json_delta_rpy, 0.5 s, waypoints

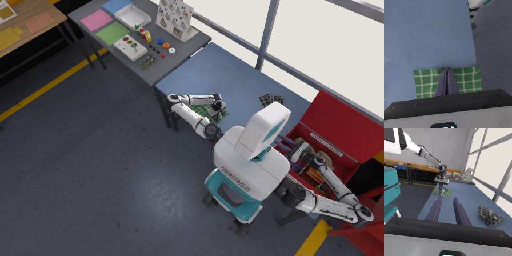R 348 -6 214, 3 98 -17, 100 -3 0, 36. L 300 427 14, 0 0 -100, -99 14 0, 3. Base. Camera -379 -138 1489, 30 39 -87, 69 -72 -8

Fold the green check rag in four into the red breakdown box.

{"right": {"position": {"x": 0.2, "y": 0.3, "z": 0.0}}, "left": {"position": {"x": 3.6, "y": -2.3, "z": 61.3}, "rotation": {"roll": -0.2, "pitch": 0.0, "yaw": 1.2}, "grip": 0.05}, "base": {"forward": -0.1, "left": 0.0, "turn_left": 0.0}}
